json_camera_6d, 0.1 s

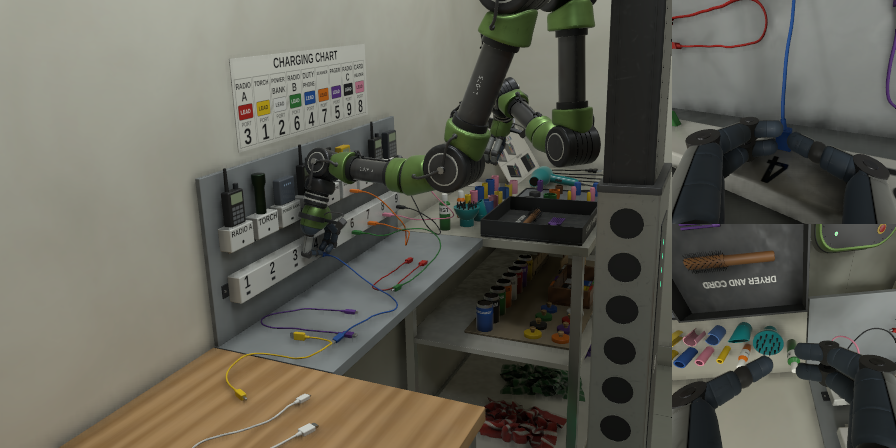R 478 -185 2116, -14 92 37, -48 26 -83, 21, tips 0 -19 129, 12 19 131, -12 19 131. L -33 76 1742, 15 80 58, -57 55 -61, 6, tips 0 12 128, 12 -10 129, -12 -13 132. Base. Camera 646, -6 -96 -27
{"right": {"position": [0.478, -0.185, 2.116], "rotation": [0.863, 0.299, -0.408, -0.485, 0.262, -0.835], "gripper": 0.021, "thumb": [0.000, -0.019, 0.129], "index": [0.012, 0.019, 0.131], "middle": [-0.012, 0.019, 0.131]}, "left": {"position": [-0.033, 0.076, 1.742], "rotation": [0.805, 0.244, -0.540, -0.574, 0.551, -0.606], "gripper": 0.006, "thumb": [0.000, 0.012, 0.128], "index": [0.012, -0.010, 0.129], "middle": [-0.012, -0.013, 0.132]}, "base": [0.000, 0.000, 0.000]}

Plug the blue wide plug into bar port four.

{"right": {"position": [0.476, -0.184, 2.117], "rotation": [0.863, 0.297, -0.408, -0.485, 0.261, -0.835], "gripper": 0.021, "thumb": [0.000, -0.019, 0.129], "index": [0.012, 0.019, 0.130], "middle": [-0.012, 0.019, 0.131]}, "left": {"position": [-0.032, 0.076, 1.742], "rotation": [0.805, 0.252, -0.537, -0.575, 0.558, -0.599], "gripper": 0.000, "thumb": [0.000, -0.005, 0.115], "index": [0.012, 0.002, 0.122], "middle": [-0.012, 0.005, 0.121]}, "base": [0.000, 0.000, 0.000]}
